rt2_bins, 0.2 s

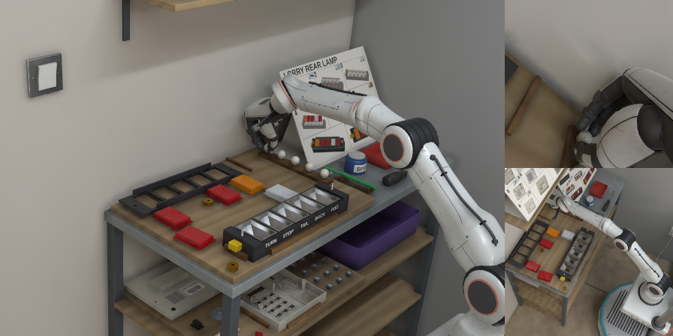R 915 -176 57, 6 -38 -92, 99 -9 11, 17, tips 22 48 176, 33 85 178, 9 86 178, -14 58 87, -30 57 78. Camera -462 1258 969, 63 -63 -45, -68 -73 7

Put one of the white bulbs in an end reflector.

0 127 129 139 128 128 128 231 128 128 128 128 128 128 128 128 128 128 128 128 128 128 128
